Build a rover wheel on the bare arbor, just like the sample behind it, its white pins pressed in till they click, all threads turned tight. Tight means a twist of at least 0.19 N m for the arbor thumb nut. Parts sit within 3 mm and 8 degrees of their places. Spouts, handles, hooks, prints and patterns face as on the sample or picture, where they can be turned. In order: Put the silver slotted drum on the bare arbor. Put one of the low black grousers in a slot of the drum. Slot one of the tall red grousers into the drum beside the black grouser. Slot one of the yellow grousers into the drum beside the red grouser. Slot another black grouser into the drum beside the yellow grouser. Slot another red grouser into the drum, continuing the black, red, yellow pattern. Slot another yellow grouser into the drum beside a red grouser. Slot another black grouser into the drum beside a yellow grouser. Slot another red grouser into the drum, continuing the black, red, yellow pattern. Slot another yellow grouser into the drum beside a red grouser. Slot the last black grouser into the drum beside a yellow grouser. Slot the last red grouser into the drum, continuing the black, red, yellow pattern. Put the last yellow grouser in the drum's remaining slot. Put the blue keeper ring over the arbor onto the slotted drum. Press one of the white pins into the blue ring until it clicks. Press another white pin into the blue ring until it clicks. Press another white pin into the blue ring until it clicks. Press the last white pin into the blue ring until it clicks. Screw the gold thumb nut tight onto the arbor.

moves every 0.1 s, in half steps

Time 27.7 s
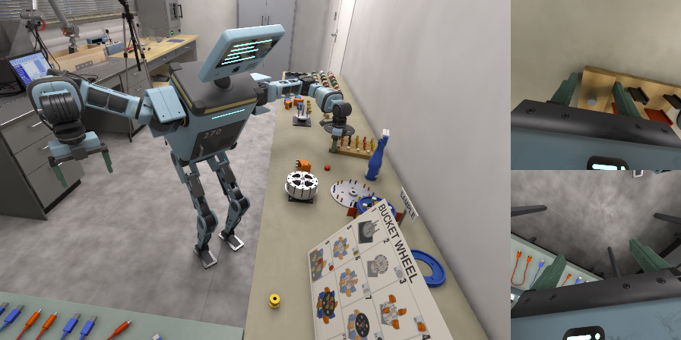C535 R379621407500600499578500563110e338574473 L611675555500600500533500594055e577611623

L500500500500500500460
L500498500500500500490
L500498500500500500490
L500500500500500500490
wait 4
L493500498
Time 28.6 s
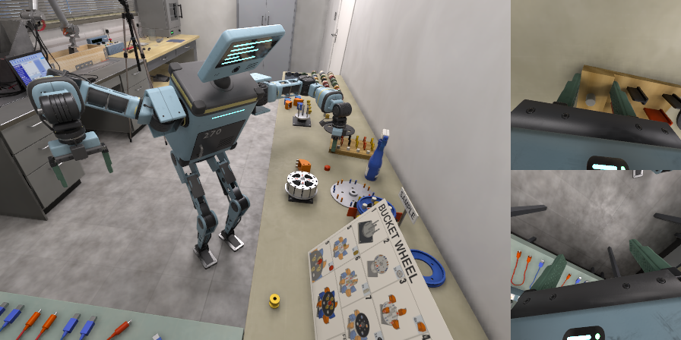C535 R379621407500600499578500563110e338574473 L611675555500600500533500594050e577611623

L483500496
L478500495
L479500497
L481500495
L481500495
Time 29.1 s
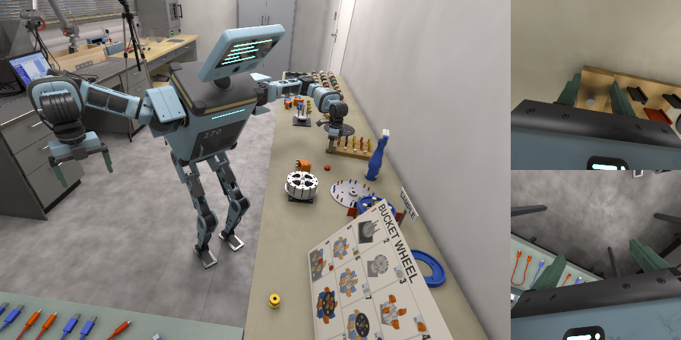C535 R379621407500600499578500563110e338574473 L606675554500600500533500594050e576611624

L481500495
L481500495
L487500497
hold
hold
L499500498500500500510
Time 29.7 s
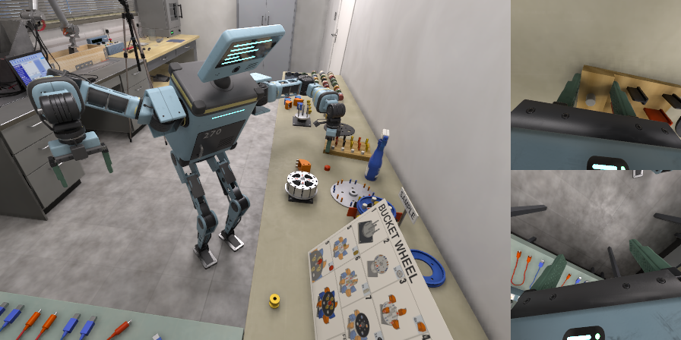C535 R379621407500600499578500563110e338574473 L603675553500600500533500594050e576611624

hold
hold
hold
hold
hold
L501468502
